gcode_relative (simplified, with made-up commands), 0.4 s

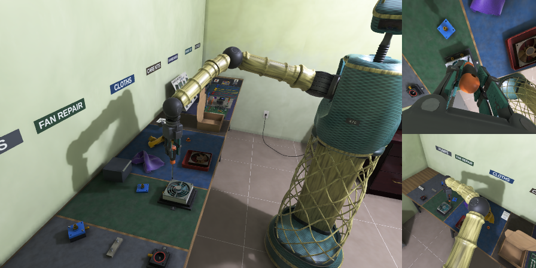R 818 -650 238, 0 0 -100, -97 24 0, 31. Base. Camera 1503 0 858, -71 -51 -48, -61 79 6

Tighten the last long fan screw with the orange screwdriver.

G91 G1 X-1.4 Y-2.8 Z0.0 A-0.2 B-0.3 C44.4 S0.0
